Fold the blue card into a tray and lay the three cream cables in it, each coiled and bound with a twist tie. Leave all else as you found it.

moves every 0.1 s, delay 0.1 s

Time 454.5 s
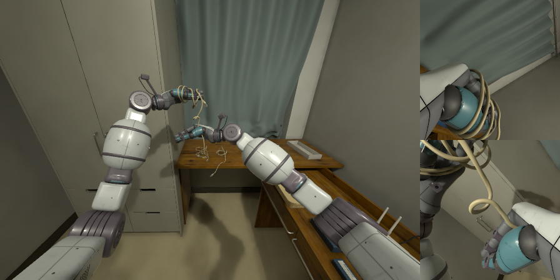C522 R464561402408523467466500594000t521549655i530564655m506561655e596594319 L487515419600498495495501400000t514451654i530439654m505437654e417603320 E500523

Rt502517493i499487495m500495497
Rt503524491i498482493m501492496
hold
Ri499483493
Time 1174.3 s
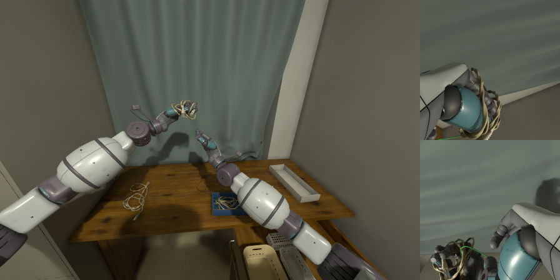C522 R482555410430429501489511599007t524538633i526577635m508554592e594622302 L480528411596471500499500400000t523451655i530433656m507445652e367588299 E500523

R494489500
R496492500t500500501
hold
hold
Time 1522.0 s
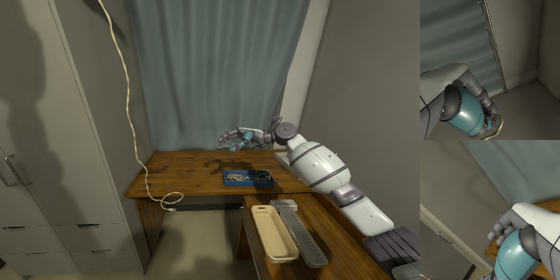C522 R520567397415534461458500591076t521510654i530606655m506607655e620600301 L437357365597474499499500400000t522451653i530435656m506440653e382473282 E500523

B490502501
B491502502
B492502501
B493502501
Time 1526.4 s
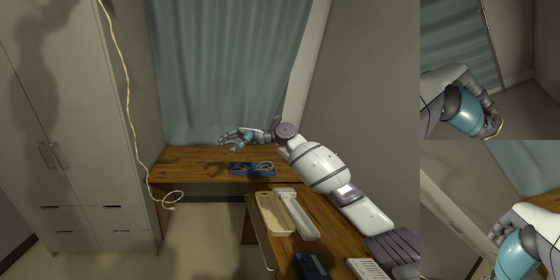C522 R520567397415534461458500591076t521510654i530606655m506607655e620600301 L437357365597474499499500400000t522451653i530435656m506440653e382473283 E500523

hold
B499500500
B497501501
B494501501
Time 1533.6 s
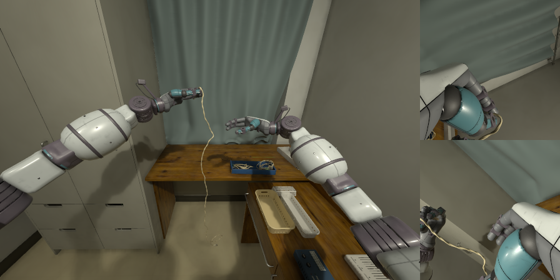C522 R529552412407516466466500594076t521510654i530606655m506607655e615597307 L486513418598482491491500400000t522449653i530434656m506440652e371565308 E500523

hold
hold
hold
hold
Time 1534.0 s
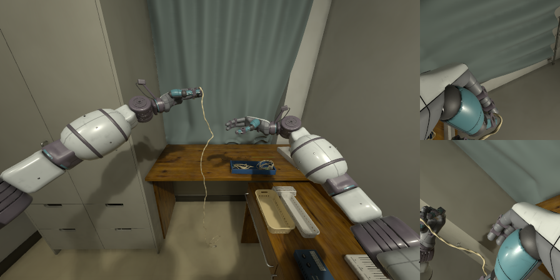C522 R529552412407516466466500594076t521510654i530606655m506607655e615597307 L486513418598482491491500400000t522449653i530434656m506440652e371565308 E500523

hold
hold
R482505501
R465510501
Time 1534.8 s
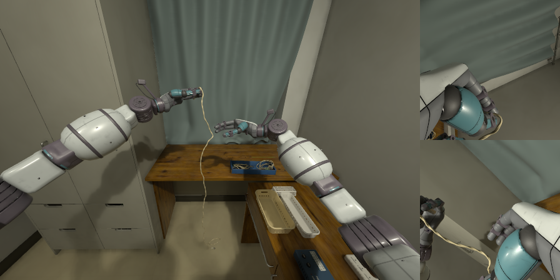C522 R515556412407516466466500594076t521510654i530606655m506607655e608600309 L486513418598482491491500400000t522449653i530434656m506440652e371565308 E500523

R460505497
R462504498
R475503499
hold
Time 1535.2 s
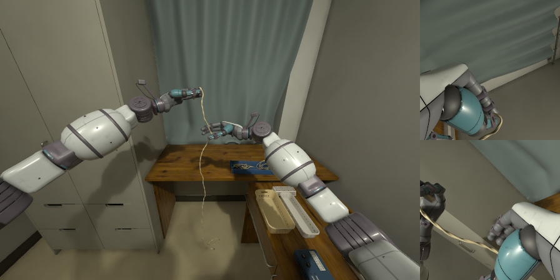C522 R496559412407516466466500594076t521510654i530606655m506607655e601602313 L486513418598482491491500400000t522449653i530434656m506440652e370565308 E500523

hold
Rt501501500i500499500m500498500
R501500500t501504500i500496500m500495500
Rm500495500
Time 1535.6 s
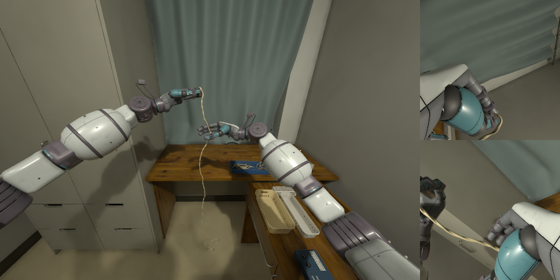C522 R493559411407516466466500594076t521510654i530606655m506606655e600602313 L486513418598482491491500400000t522449653i530434656m506440652e370565308 E500523

Ri500495500m500495500
Rt500503500i500495500m500495500
Rt500503500i500495500m500495500
Rt500503500i500495500m500495500
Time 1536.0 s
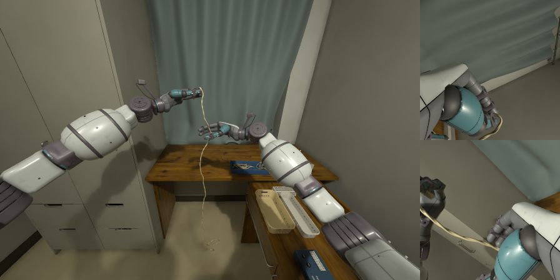C522 R493559412407516467466500594066t522514654i530600655m506600655e600602313 L486513418598482491491500400000t522449653i530434656m506440652e371565308 E500523

Rt500503500i500495500m500495500
Rt500504500i500495500m500495500
Rt500504500i500495500m500495500
Rt500504500i500494500m500495500
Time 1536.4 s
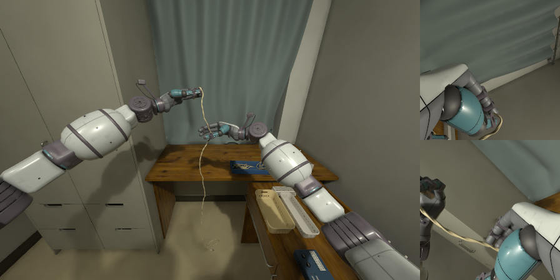C522 R493559412407516467466500594056t522517654i530594655m506594655e600602313 L486513418598482491491500400000t522449653i530434656m506440652e371565308 E500523

Rt500505500i500494500m500495500
Rt500505500i500494500m500495500
Rt500505500i500494500m500495500
Rt500505500i500494500m500495500
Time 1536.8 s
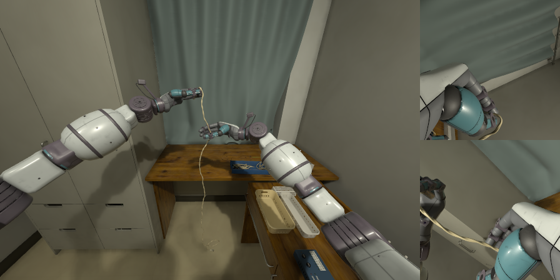C522 R493559412407516467466500594044t522523654i529587655m506588655e600602313 L486513418598482491491500400000t522449653i530434656m506440652e371565308 E500523

Rt500506500i500494500m500495500
Rt500506500i500494500m500495500
Rt500506500i500494500m500495500
Rt499506500i500494500m500495500
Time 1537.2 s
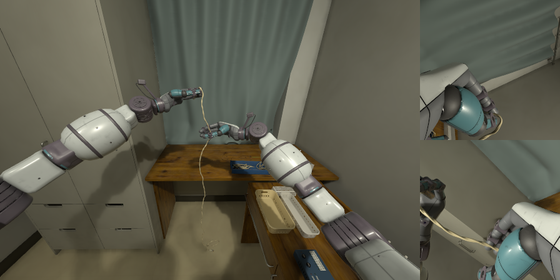C522 R493559412407516467466500594031t522529654i529580655m506582655e600602313 L486513418598482491491500400000t522449653i530434656m506440652e371565308 E500523

Rt499506500i500494500m500495500
Rt500506500i500494500m500494500
Rt500507500i500494500m500494500
Rt500507500i500493500m500494500
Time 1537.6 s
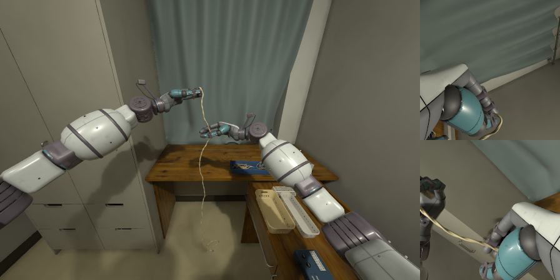C522 R493559412407516467466500594019t521535654i529573655m506576655e600602313 L486513418598482491491500400000t522449653i530434656m506440652e371565308 E500523

Rt500506500i500494500m500494500
Rt500507499m500494499
Rt500507499m500495499
Rt500506500
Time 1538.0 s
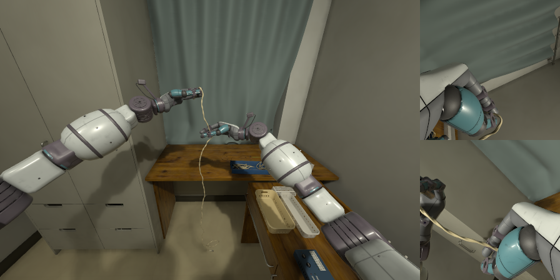C522 R493559412407516467466500594003t522544654i529565655m506568655e600602313 L486513418598482491491500400000t522449653i530434656m506440652e371565308 E500523

Rt500504500m500498500
Ri500499499m500501500
Rt500505498i500495498m500498500
Rt501512495i500491496m500496498
Rt501513495i500490496m500495498
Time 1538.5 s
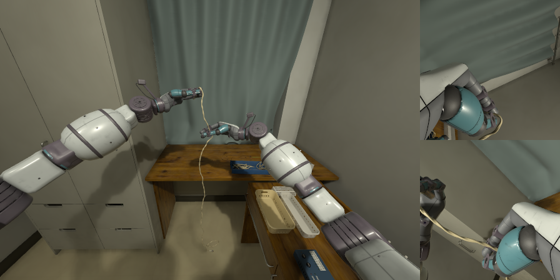C522 R493559412407516467466500594000t521549654i529565655m506565654e600602313 L486513418598482491491500400000t522449653i530434656m506440652e371565308 E500523

Rt501505499i500495499m500499500
Rt501501500i500498499m500501501
Rt501500500i500498499
Rt500501499m500501500
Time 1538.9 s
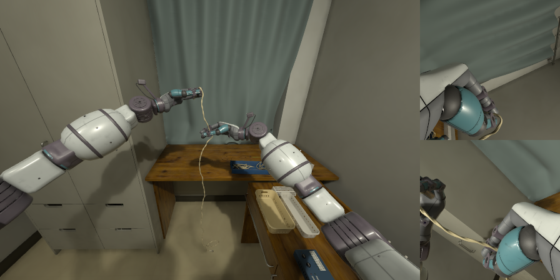C522 R493559412407516467466500594000t521550653i530564655m506563654e600602313 L486513418598482491491500400000t522449653i530434656m506440652e371565308 E500523

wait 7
Rt501503500
hold
hold
hold
hold
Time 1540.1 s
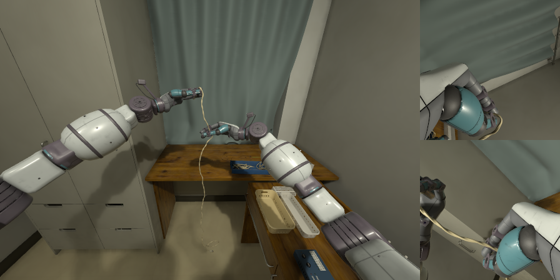C522 R493559412407516467466500594000t521550653i530565655m506564654e600602313 L486513418598482491491500400000t522449653i530434656m506440652e371565308 E500523

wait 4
R500499499
hold
hold
hold
R484494479502500493500 L484509509501500511500
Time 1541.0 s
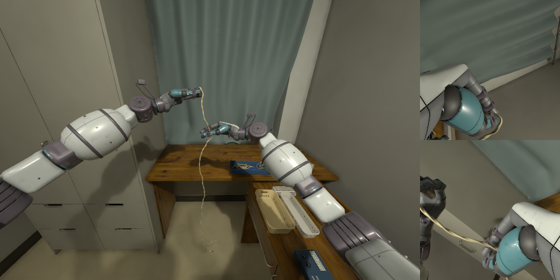C522 R493559411407516467466500594000t521550653i530565655m506564654e600602313 L486513418598482491491500400000t522449653i530434656m506440652e371565308 E500523

R468486459505500485500 L471518518502500521500
R460473452507500480500e519459509 L471524521502500523500t501487495i500514495
R462467457508500478500t501505498i499493498m500499499e510447517 L485534521501500520500t502484494i499516494m500502499
R465458466509500476500t502513495i499488496m500496498e498435524 L505542523501500516500t502481493i499518493
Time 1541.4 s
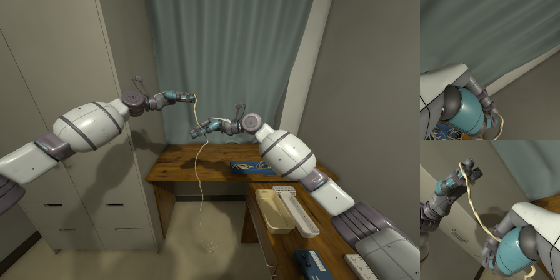C522 R481553397413537469466500594000t521550653i530565655m506564654e605593315 L477522425599508491491500400000t522449653i530434656m506440652e370558309 E500523

R468455475509500477500t503520492i499483494m500494497 L522543523501499511500t502478491i498520492m500503498
R467471488i499484494 L531527514501496504500t503476490i499522491m500504498
R466497499499500500500t503518493 L531504502501493496500t503477490i500521491e502493502
R474524509495500513500 L522478491500490488500t504475490i502522491
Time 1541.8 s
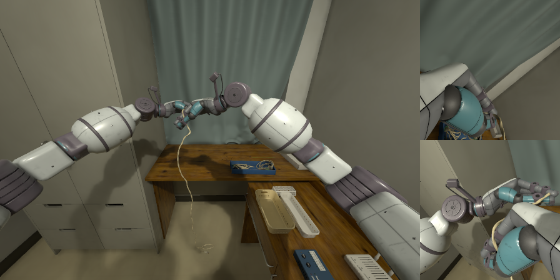C522 R468540388424560473467500594000t521552652i531562655m506561652e601570324 L485536431598519494493501400000t521449653i528434656m506441652e375558313 E500523

R485539515493499521500t503518493 L512461484500490481500t503472488i499524490m501504498
R496550522492500524500 L504455480499493476500
R502549527492501523500e488565480 L500455477499498474500
R506548534494502520500m501497499e484554482 L496456472499503477500m500504498
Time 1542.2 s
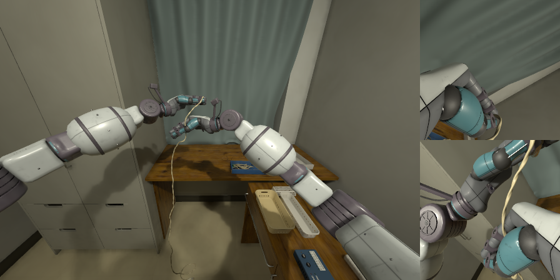C522 R462554395412534468466501594000t520552652i531562655m506561652e594589321 L490520426600492505505500400000t522450653i529435656m507442652e371555310 E500523

R505546540495503516500 L495458465500507482500
R504543546496505512500 L494460458501512488500
R504539550497507509500 L494466453501515493500
R505532555498510507500 L493474449502515498500e493519490
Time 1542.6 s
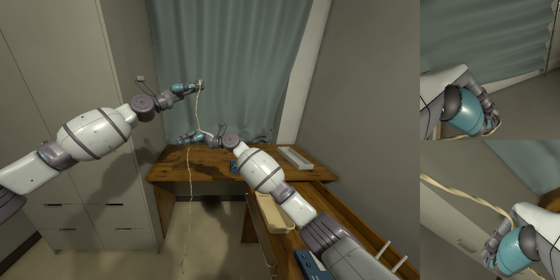C522 R463571412406514470470500595000t520552652i531562655m506561653e586607316 L488503410595470493493500400000t522450653i530435656m506442652e369564307 E500523

R507522559499513504500 L493482446502514501500e486509486
R508512561500515502500 L493491444503513504500e482505482
R508507558500515501500 L493498446503511505500
R505503538500511500500 L495498464502507504500
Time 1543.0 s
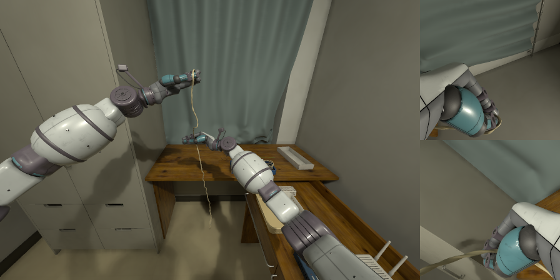C522 R466578437401509486486500599000t520552652i531562655m506561653e573608319 L486497387593473476475502403000t522450653i530435656m506442652e363568301 E500523

hold
R502504504499503500500
hold
R502501501 L501500500500501500500
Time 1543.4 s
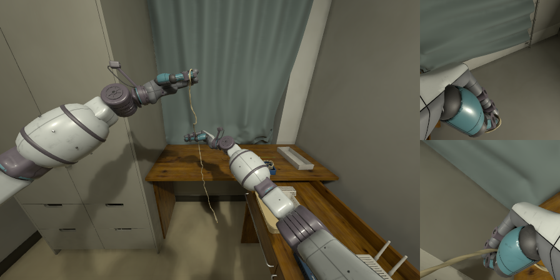C522 R467578444401509493493500600000t520552652i531562655m506561653e570605321 L485497381593476472471502404000t522450653i530435656m506442652e360568298 E500523

L499500499
hold
hold
hold
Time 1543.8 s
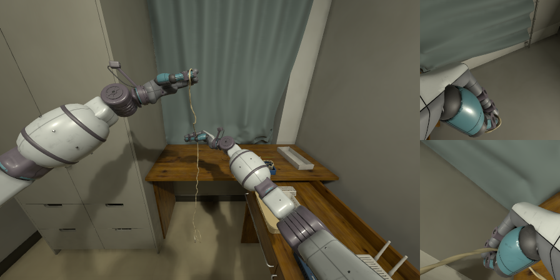C522 R467578444401509494494500600000t520552652i531562655m506561653e570605321 L485497381593476471471502404000t522450653i530435656m506442652e360569298 E500523

hold
hold
hold
hold
